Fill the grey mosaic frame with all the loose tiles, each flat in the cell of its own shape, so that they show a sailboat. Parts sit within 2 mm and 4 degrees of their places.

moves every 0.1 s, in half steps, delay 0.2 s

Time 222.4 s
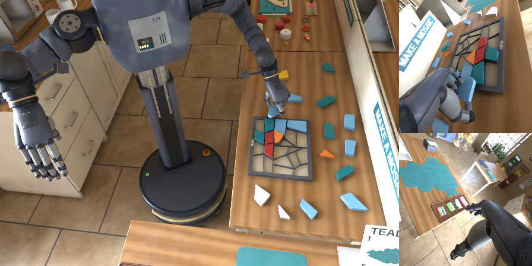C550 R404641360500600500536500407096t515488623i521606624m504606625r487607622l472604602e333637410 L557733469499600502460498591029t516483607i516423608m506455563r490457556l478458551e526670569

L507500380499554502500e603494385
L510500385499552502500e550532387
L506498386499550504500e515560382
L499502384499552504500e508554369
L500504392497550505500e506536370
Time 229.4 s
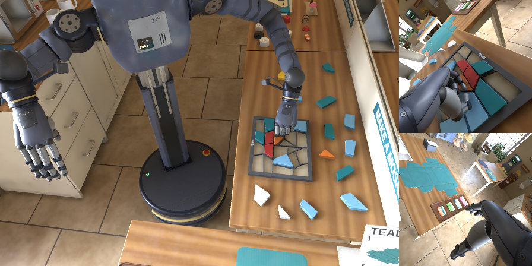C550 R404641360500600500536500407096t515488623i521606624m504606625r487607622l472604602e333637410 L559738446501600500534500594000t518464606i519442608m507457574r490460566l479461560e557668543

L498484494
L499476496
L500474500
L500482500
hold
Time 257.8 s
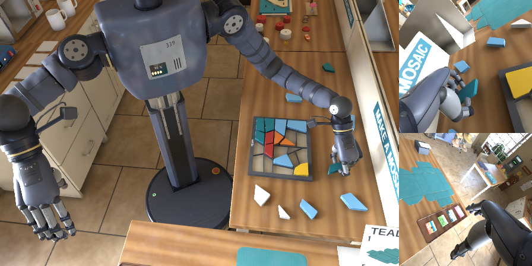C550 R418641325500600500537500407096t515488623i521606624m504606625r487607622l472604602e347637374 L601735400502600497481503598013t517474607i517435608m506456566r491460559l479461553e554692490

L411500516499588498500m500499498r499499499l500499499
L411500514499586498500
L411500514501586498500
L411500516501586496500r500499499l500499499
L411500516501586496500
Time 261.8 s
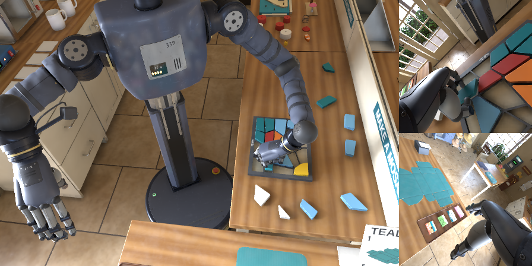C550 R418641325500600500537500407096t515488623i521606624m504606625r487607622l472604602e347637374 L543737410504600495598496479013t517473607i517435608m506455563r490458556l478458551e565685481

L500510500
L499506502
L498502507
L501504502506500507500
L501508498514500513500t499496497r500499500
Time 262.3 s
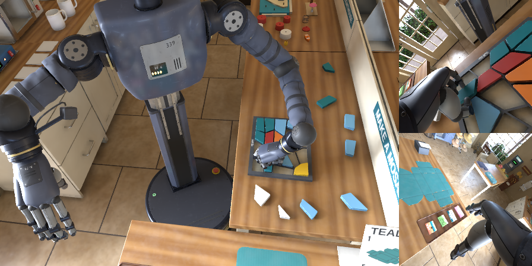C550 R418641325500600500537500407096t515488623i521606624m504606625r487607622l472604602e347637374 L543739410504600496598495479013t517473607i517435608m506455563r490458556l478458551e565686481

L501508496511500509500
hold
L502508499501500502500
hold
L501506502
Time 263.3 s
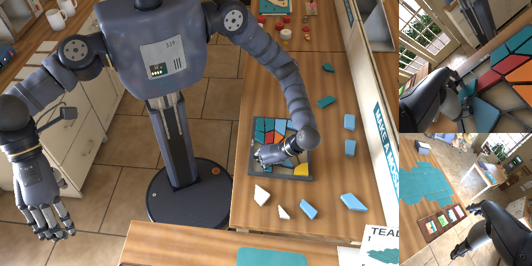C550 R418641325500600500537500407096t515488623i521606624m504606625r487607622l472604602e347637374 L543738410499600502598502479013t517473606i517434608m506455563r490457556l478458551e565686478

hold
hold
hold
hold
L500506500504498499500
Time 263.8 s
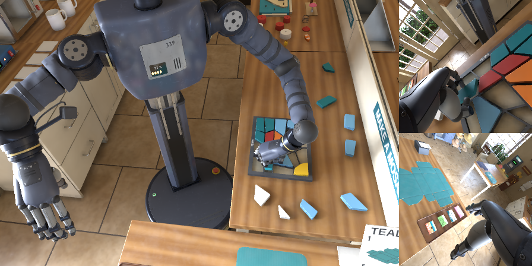C550 R418641325500600500537500407096t515488623i521606624m504606625r487607622l472604602e347637374 L543736410503600495598496479013t517473606i517434608m506455563r490457556l478458551e566685481

L498512501506494500500
L498512501504496501500
L500510500
L499506502
L497504505
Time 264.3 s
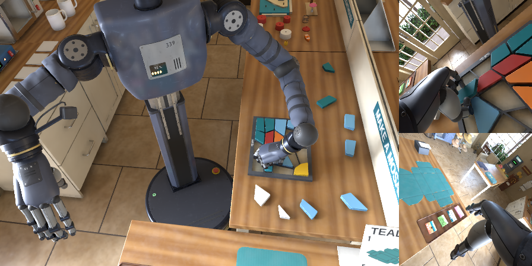C550 R418641325500600500537500407096t515488623i521606624m504606625r487607622l472604602e347637374 L543738410503600499598497481013t517473606i517434608m506455563r490457556l478458551e565685480

L501506502508500506500
L502510499514500513500
L502510499509500512500
Lt499497500i502510496
hold
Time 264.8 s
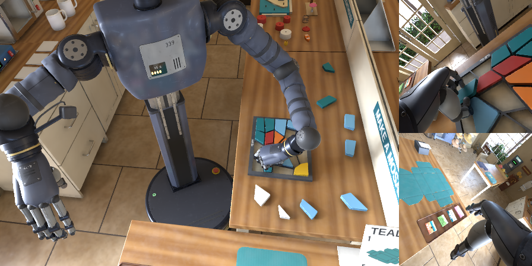C550 R418641325500600500537500407096t515488623i521606624m504606625r487607622l472604602e347637374 L543739411498600504598503481013t516473605i517434608m506455563r490457556l478458551e565686478

L501512502
hold
L502506501
L502500501500500500500
L502494501495500495500
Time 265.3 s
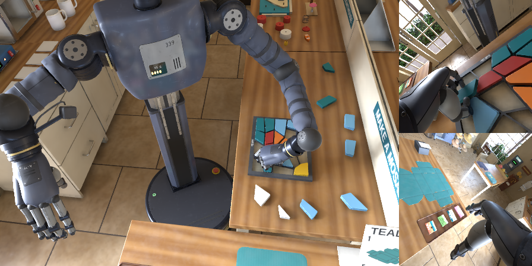C550 R418641325500600500537500407096t515488623i521606624m504606625r487607622l472604602e347637374 L543739411497600505598504481013t516473606i518434608m506455563r490457556l478458551e565686477

L502486501489500491500
L501488502492500492500
Lt501495498
hold
hold
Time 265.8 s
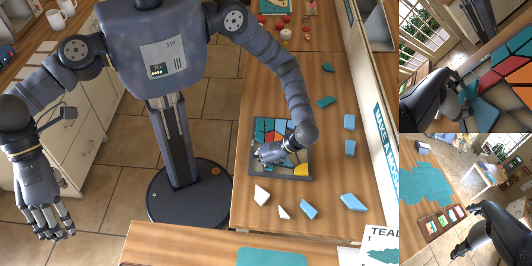C550 R418641325500600500537500407096t515488623i521606624m504606625r487607622l472604602e347637374 L544737411503600499598497481014t516474607i518435608m506455563r490457556l478458551e566685480

hold
hold
L498500501498496501500e493506506
L498500499495494504500
L499504498
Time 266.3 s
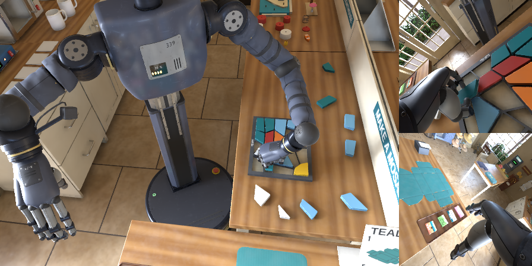C550 R418641325500600500537500407096t515488623i521606624m504606625r487607622l472604602e347637374 L544737411503600499598497481014t516474607i518435608m506455563r490457556l478458551e566685480

L500508500
L499506502
L497504505501500502500
L501506502506500509500
L503508497512500513500
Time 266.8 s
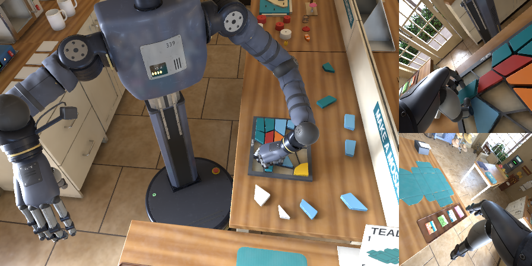C550 R418641325500600500537500407096t515488623i521606624m504606625r487607622l472604602e347637374 L543738411501600497599499484014t516474607i518435608m506455563r490457556l478458551e564686481

L503508497511500509500
L502508499
hold
hold
L501502502
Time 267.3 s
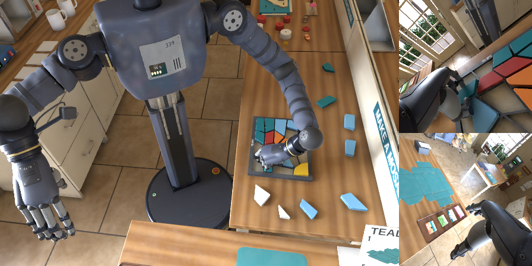C550 R418641325500600500537500407096t515488623i521606624m504606625r487607622l472604602e347637374 L543738411495600504599506484013t517473606i518435608m506455563r490457556l478458551e564687478

L501496502498502501500
L502488499492502494500
L502482499487502489500
L499486502490500492500
hold
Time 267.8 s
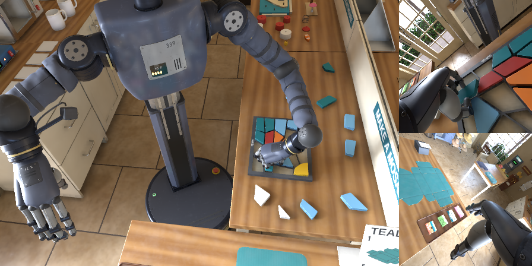C550 R418641325500600500537500407096t515488623i521606624m504606625r487607622l472604602e347637374 L543737410498600500599502483014t516474607i518435608m506455563r490457556l478458551e565686479

L500500500500500500500
hold
hold
hold
L498504499498502492500
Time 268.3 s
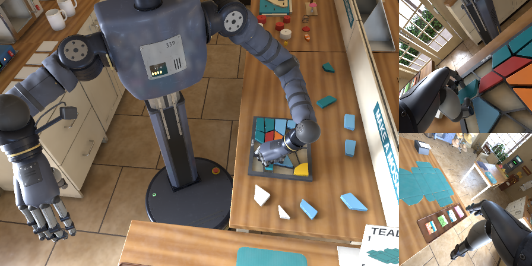C550 R418641325500600500537500407096t515488623i521606624m504606625r487607622l472604602e347637374 L543736410500600497599499483014t516474607i518435608m506455563r490457556l478458551e565685482

L495510497498502486500
L496512499
L498512501
L499508502
L499502504
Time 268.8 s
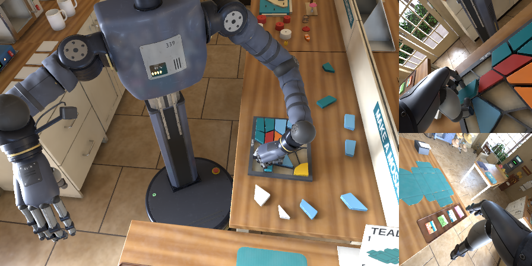C550 R418641325500600500537500407096t515488623i521606624m504606625r487607622l472604602e347637374 L543738410506600496598493482014t516474607i518435608m506455563r490457556l478458551e565686481

L499500504
hold
hold
hold
Lt500498499i500504498
L500496500t499500500i500501500
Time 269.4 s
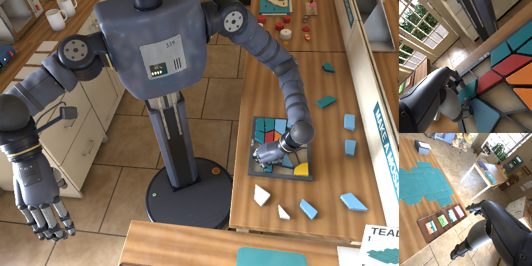C550 R418641325500600500537500407096t515488623i521606624m504606625r487607622l472604602e347637374 L543739411506600496598493482014t516474607i518435608m506455563r490457556l478458551e565686482

L500486500t500502500i500499500
L500474500t500503500i500497500
L500474500t500504500i500496500
L499478498t499507500i499491499m500501503r500501502l500501501
L496482485500488500500t498512506i498485506m500501507r500500504l501502505
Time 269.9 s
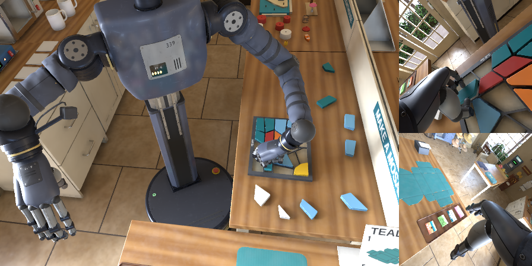C550 R418641325500600500537500407096t515488623i521606624m504606625r487607622l472604602e347637374 L543737411506600496598493482016t516475608i518434609m506455563r490457556l478458551e565685482

L489486466499472502500t498513511i498485511m500502507r500501504l500501504
L478490434500448506500t499510510m500500506r500503504l501502504
L470494405500424508500t498505505i499496504m500500505r500502504l500501504e453540465
L465500394501416510500i500499501r500501505l501501504e440544463
L466506397500418508500t500501500l500500503e438540463
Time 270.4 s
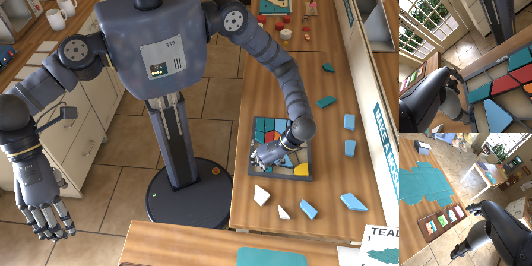C550 R418641325500600500537500407096t515488623i521606624m504606625r487607622l472604602e347637374 L540731403505600497600495504040t514491617i515415619m506457570r490459561l478460555e563687479

L475512424500438506500t502500500m500500501
L485514454499460504500l500500501
L494510479498480501500t501500500
hold
L498500501
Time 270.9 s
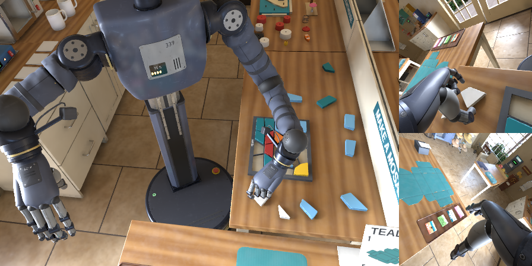C550 R418641325500600500537500407096t515488623i521606624m504606625r487607622l472604602e347636374 L532733380498600500578501563042t515493619i515414620m506457574r490460566l479461559e550696470

hold
hold
hold
L502520499t500496493i500505492
L502538499502502499500t500495492
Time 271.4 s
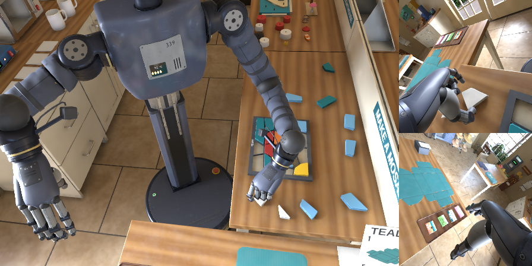C550 R418641325500600500537500407096t515488623i521606624m504606625r487607622l472604602e347636375 L532733379499600499576502565042t515493619i515414620m506457574r490460566l479461560e549697470

L500538500t500496492i500504492
L500530500500500500500t501495494i501504495
L501518502t501495495i501505496
L501506502t501496497i501505498
Lt501496499
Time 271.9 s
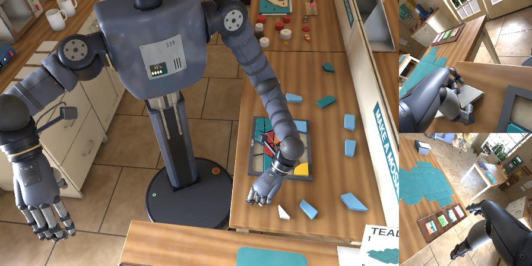C550 R418641325500600500537500407096t515488623i521606624m504606625r487607622l472604602e347636375 L532741379499600500577501564033t515486609i516420610m506457574r490460566l479461560e548697470

Lt500499500
Lt500496500i500503499m500500499r500500499l500500499
Lt500494499i501506498m500500497r500500497l501500497
Lt500493499
Lt500493498i501507498m500500497r500500497l501499497
Lm500500497r500500497l501499497
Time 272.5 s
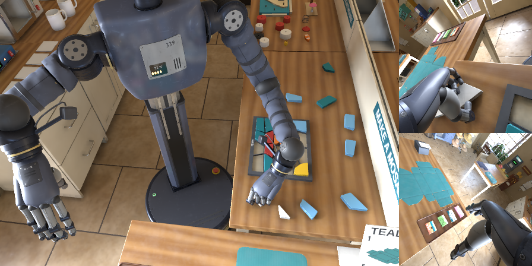C550 R418641325500600500537500407096t515488623i521606624m504606625r487607622l472604602e347636375 L532742379499600500577501564026t516482607i516424607m506457572r490460564l479461558e547697470

Lm500500497
L500498500m500500497r500500497l500500498
L500492500
L501482502500498500500m500500497r500499497l500500498
L505472509500488500500
